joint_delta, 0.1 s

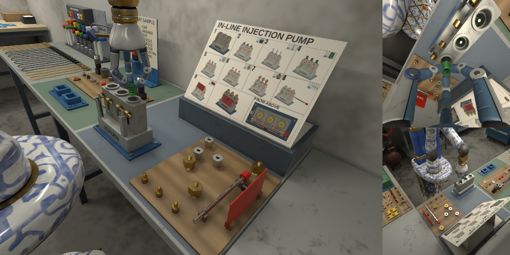R joints -15 3 -9 118 1 58 0, 410 43 1016, 1 0 -100, 99 12 1, 17, tips 0 -17 145, 15 8 146, -14 8 146. Torso joints 512. Base. Camera 110 -453 1237, 63 56 -54, 69 -72 7

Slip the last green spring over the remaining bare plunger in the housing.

R501507500508501485499485t500507497i490494495m509495495 B500500500
